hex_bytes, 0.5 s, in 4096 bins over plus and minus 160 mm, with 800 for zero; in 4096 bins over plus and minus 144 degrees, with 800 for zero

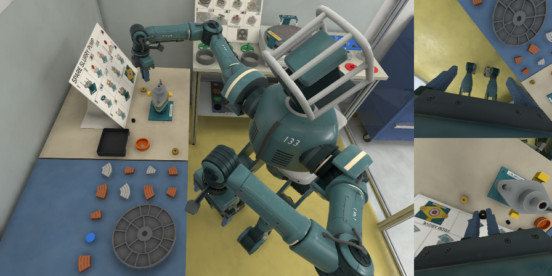R -223 751 918, 1 100 0, 64 -1 -77, 16. L 61 642 272, 0 100 0, -61 0 79, 110. Base. Camera 889, 6 79 61, 100 -8 0

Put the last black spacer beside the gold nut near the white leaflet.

6E3670CAF80480076EFF3800800800800800800000800800800
